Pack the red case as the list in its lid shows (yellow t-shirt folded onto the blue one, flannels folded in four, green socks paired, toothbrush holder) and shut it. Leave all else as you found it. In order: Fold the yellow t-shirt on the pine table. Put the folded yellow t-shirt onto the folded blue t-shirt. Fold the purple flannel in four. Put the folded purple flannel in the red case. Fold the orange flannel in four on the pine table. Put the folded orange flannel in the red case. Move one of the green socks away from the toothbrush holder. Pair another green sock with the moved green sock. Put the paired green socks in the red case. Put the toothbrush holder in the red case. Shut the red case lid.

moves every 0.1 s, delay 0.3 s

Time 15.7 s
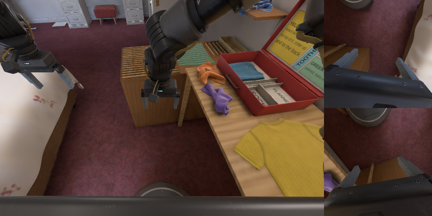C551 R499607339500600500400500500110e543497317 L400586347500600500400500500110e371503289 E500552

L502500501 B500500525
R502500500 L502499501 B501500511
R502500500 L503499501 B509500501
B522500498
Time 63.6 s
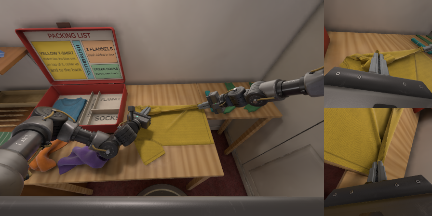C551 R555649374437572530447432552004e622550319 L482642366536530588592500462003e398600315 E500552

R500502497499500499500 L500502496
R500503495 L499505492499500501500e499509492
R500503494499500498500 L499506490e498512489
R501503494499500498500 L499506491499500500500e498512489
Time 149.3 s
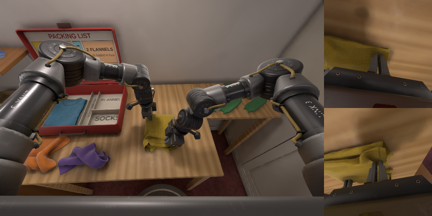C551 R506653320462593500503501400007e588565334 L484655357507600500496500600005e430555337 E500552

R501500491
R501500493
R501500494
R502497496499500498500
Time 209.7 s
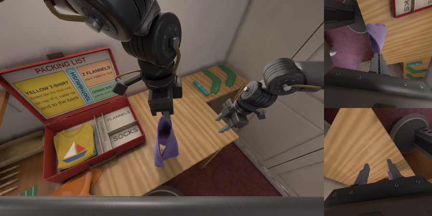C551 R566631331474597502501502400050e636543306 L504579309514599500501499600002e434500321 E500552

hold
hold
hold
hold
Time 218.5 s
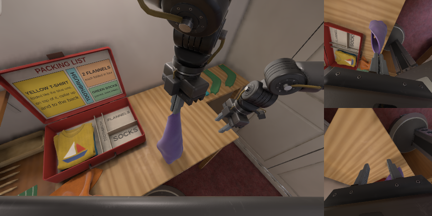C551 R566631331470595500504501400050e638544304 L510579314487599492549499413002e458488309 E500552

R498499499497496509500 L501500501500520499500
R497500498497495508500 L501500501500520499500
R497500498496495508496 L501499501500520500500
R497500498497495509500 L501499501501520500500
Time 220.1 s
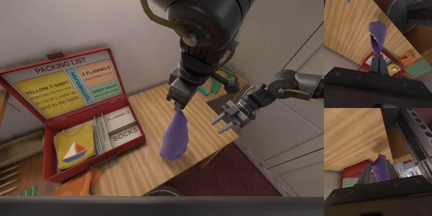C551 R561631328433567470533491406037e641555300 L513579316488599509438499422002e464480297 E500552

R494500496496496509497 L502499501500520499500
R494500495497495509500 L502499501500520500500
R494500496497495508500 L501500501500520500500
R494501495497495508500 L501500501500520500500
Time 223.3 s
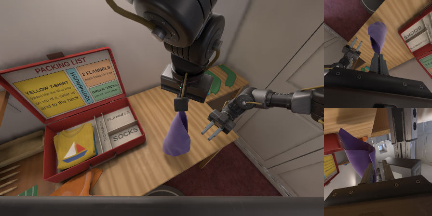C551 R548632318424514437564500423026e625571314 L516579318506599513410499544002e458476295 E500552

hold
hold
hold
hold
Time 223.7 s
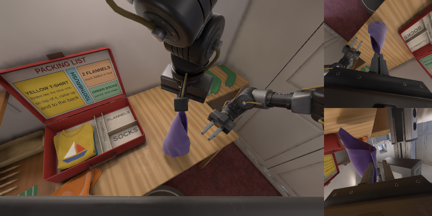C551 R548632318424514437564500423026e625571314 L516579318506599513410499544002e458476295 E500552

hold
hold
hold
hold
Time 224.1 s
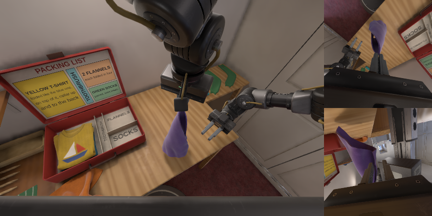C551 R548632318424514437564500423026e625571314 L516579318506599513410499544002e458476295 E500552

hold
hold
hold
hold
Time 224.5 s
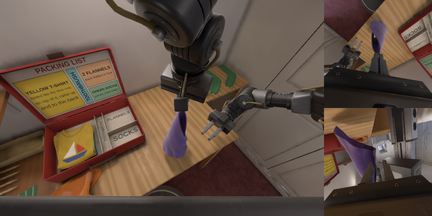C551 R548632318424514437564500423026e625571314 L516579318506599513410499544002e458476295 E500552

hold
hold
hold
hold
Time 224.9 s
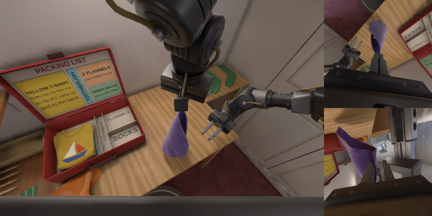C551 R548632318424514437564500423026e625571314 L516579318506599513410499544002e458476295 E500552

hold
hold
hold
hold
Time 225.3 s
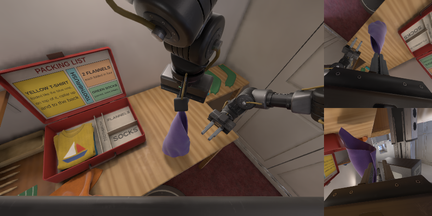C551 R548632318424514437564500423026e625571314 L516579318506599513410499544002e458476295 E500552

hold
hold
hold
hold
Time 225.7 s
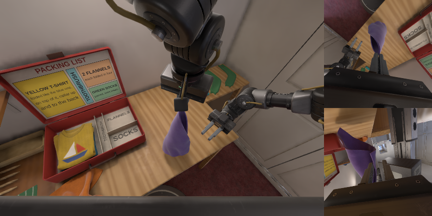C551 R548632318424514437564500423026e625571314 L516579318506599513410499544002e458476295 E500552

hold
hold
hold
hold
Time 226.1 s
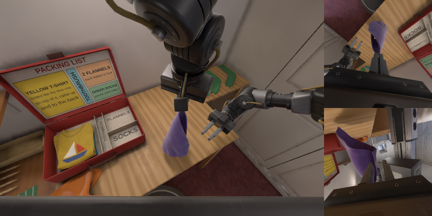C551 R548632318424514437564500423026e625571314 L516579318506599513410499544002e458476295 E500552

hold
hold
hold
R494501500499496501500
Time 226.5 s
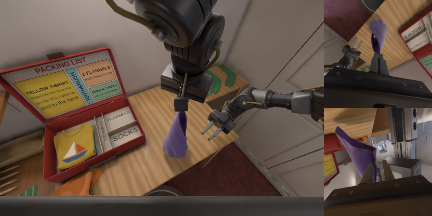C551 R548632318424514437564500423026e625571314 L516579318506599513410499544002e458476295 E500552

R489503500498493502497
R486503500498491502500
R487503499498491502500
R487503499498490502500
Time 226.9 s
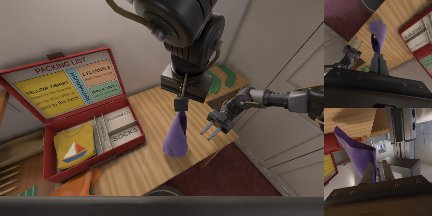C551 R546632318427512433568500427026e620572318 L516579318505599513410499544002e458476295 E500552

R487503499497490501500
R487503499498490501500
R487503499498491502497
R487504499498491502500
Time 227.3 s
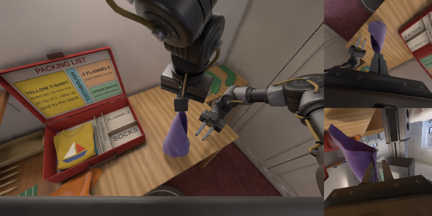C551 R541634318437508423577500437023e607571326 L516579318506599513410499544002e458476295 E500552

R488504499498491502500
R492502499499494501500
hold
hold
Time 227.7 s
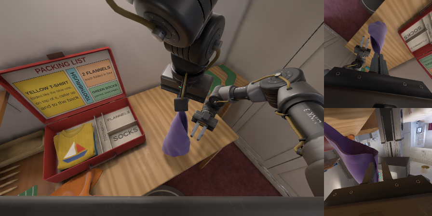C551 R536635318447504415585500447020e593572332 L516579318506599513410499544002e458476295 E500552

hold
R500500500
hold
hold
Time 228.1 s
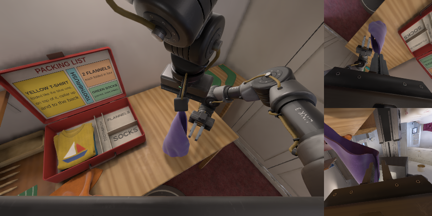C551 R535635318449504414586500449020e591572332 L516579318506599513410499544002e458476295 E500552

hold
hold
hold
hold
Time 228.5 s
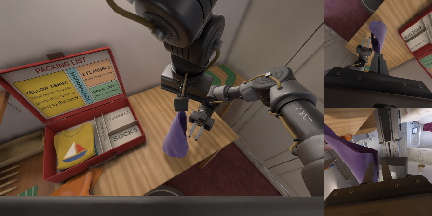C551 R535635318449504414586500449020e591572332 L516579318506599513410499544002e458476295 E500552

hold
hold
hold
hold
hold
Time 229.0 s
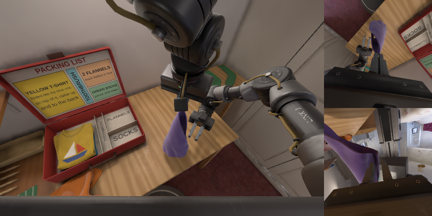C551 R535635318449504414586500449020e591572332 L516579318506599513410499544002e458476295 E500552

hold
hold
hold
hold
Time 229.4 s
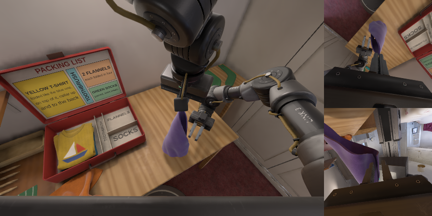C551 R535635318449504414586500449020e591572332 L516579318506599513410499544002e458476295 E500552

hold
hold
hold
hold
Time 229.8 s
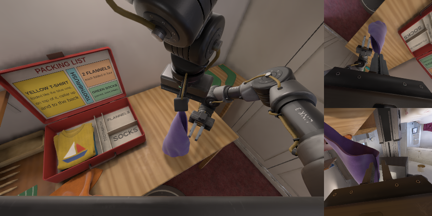C551 R535635318449504414586500449020e591572332 L516579318506599513410499544002e458476295 E500552

hold
hold
hold
hold
hold
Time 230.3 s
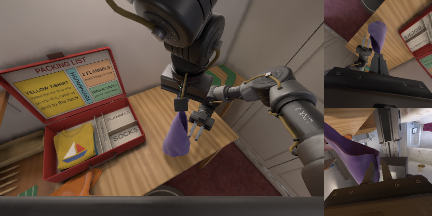C551 R535635318449504414586500449020e591572332 L516579318506599513410499544002e458476295 E500552

hold
hold
hold
hold
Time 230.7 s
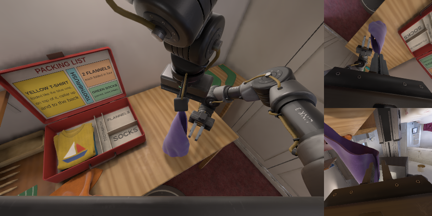C551 R535635318449504414586500449020e591572332 L516579318506599513410499544002e458476295 E500552

hold
hold
hold
hold
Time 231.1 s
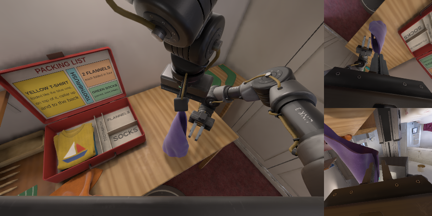C551 R535635318449504414586500449020e591572332 L516579318506599513410499544002e458476295 E500552

hold
hold
hold
hold
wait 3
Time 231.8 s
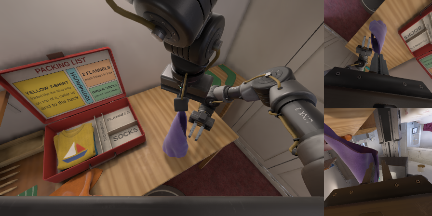C551 R535635318449504414586500449020e591572332 L516579318506599513410499544002e458476295 E500552

hold
hold
hold
hold
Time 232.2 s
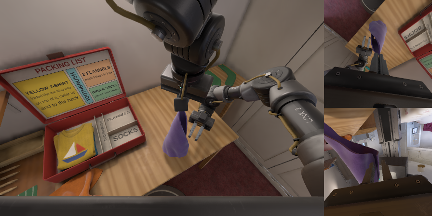C551 R535635318449504414586500449020e591572332 L516579318506599513410499544002e458476295 E500552

hold
hold
hold
hold
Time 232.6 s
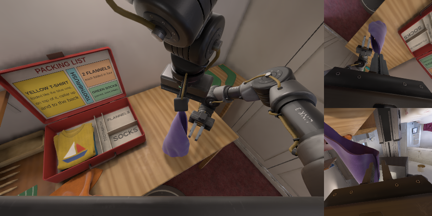C551 R535635318449504414586500449020e591572332 L516579318506599513410499544002e458476295 E500552

hold
hold
hold
hold
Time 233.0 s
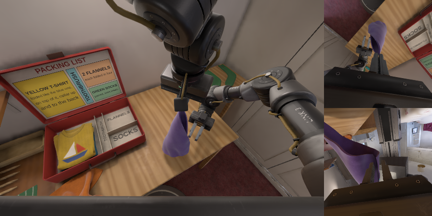C551 R535635318449504414586500449020e591572332 L516579318506599513410499544002e458476295 E500552

hold
hold
hold
hold
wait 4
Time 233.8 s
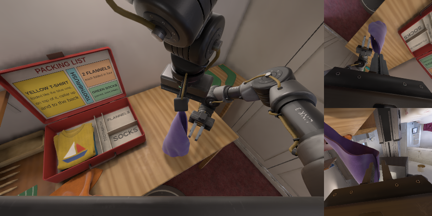C551 R535635318449504414586500449020e591572332 L516579318506599513410499544002e458476295 E500552

hold
hold
hold
hold
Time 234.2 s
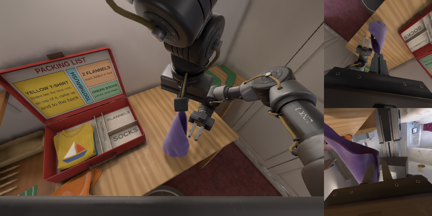C551 R535635318449504414586500449020e591572332 L516579318506599513410499544002e458476295 E500552

hold
hold
hold
hold
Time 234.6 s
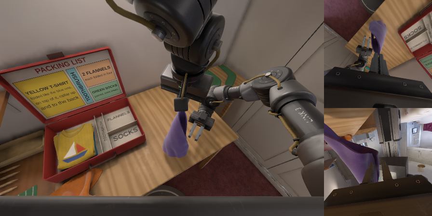C551 R535635318449504414586500449020e591572332 L516579318506599513410499544002e458476295 E500552

R496499492
R492499484
R491500481
R492500483
R493500486
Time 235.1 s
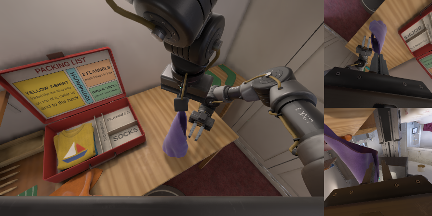C551 R534635315449504414586500449020e593572331 L516579318506599513410499544002e458476295 E500552

R494499488
R495500489
R496500492
R497500494
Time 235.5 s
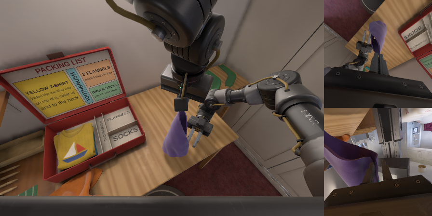C551 R531635309449504414586500449020e596574330 L516579318506599513410499544002e458476295 E500552

hold
R499500498
hold
R500500499499500500480
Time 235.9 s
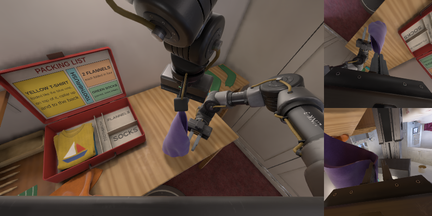C551 R529635306449504414586500449020e598576329 L516579318506599513410499544002e458476295 E500552

hold
R500500500500500500500
hold
hold
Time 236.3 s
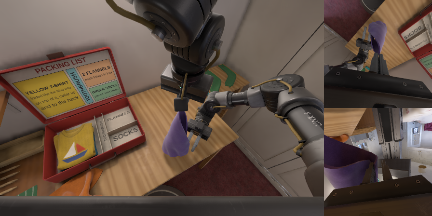C551 R529635305449503414586500449011e598576329 L516579318506599513410499544002e458476295 E500552

hold
hold
hold
hold
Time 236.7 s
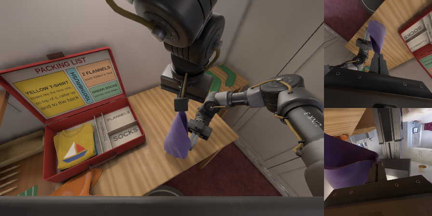C551 R529635305449503414586500449003e598576329 L516579318506599513410499544002e458476295 E500552

hold
hold
hold
hold
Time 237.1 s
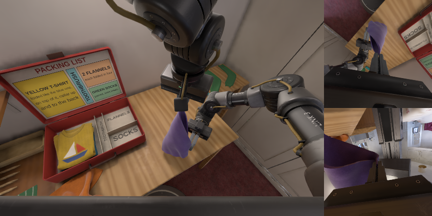C551 R529635305449503414586500449003e598576329 L516579318506599513410499544002e458476295 E500552

hold
hold
hold
hold
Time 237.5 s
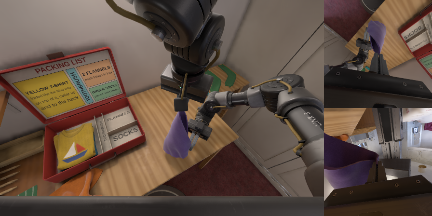C551 R529635305449503414586500449003e598576329 L516579318506599513410499544002e458476295 E500552

hold
hold
hold
hold
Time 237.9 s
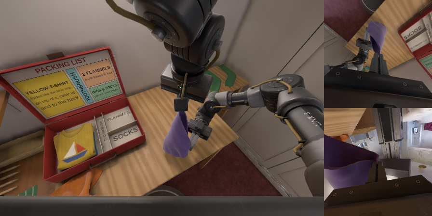C551 R529635305449503414586500449003e598576329 L516579318506599513410499544002e458476295 E500552

hold
hold
hold
hold
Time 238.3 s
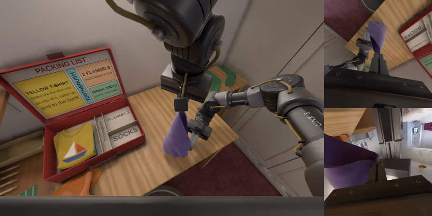C551 R529635305449503414586500449003e598576329 L516579318506599513410499544002e458476295 E500552

hold
hold
hold
hold
hold
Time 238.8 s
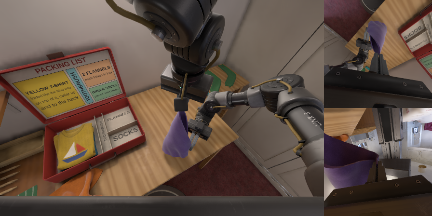C551 R529635305449503414586500449003e598576329 L516579318506599513410499544002e458476295 E500552

hold
hold
hold
R504498500502502497500 L499500501497494498500
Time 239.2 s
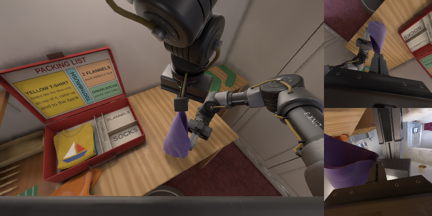C551 R529635305449503414586500449003e598576329 L516579318506599513410499544002e458476295 E500552

R508497501505503494500 L499500502495487496500
R510496503506504492500 L499500503495484496500
R510496504506504492500 L499500502495484496500e490504508
R510495503505505492500e522484493 L499499502494485495500
R511494503505505492500e522483491 L499499502494484495500
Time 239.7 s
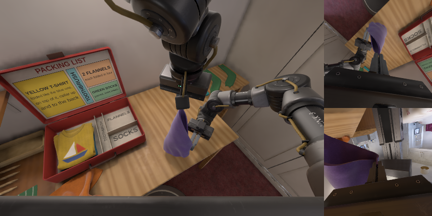C551 R531634306447510416584498447003e604573327 L516579319508599510406504533002e455478298 E500552

R511493504506504492500 L498500502495484496500
R511494505506504492500 L498501502495484496500
R511493505506504492500 L499500502494484495500
R511493505505504493500 L499500502494485495500
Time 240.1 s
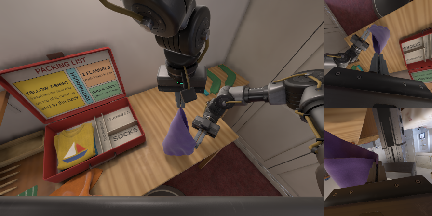C551 R536632307443523421580492441003e613566324 L516579320512599504401512510002e450480302 E500552

R511492506505504493500 L499500503495485496500
R511492506506505492500 L499500502495484496500
R512492506506505492500 L500499502495484496500
R512492506506504492500 L499499501494484496500
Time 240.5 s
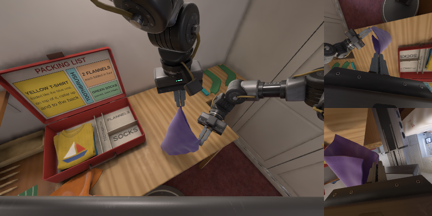C551 R540629309442535426576489435003e620560321 L515579321518598499403518487002e444483307 E500552

R513491507506504491500 L499500502494484495500
R513490508506505491500 L499501502495484495500
R514488508506505491500 L499500502495485496500e488505505
R515486509506505491500 L499500501494485496500
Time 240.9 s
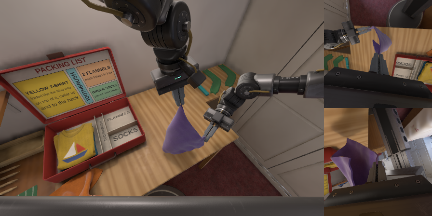C551 R545626312442548434570487430003e625553317 L515579322524597497410521463002e438487311 E500552

R516485510507505491500 L500501502494484495500
R515485511507505491500 L500502502495484495500
R515484512507505490500 L500502502495484496500
R515484512506505490500 L500501502495484496500
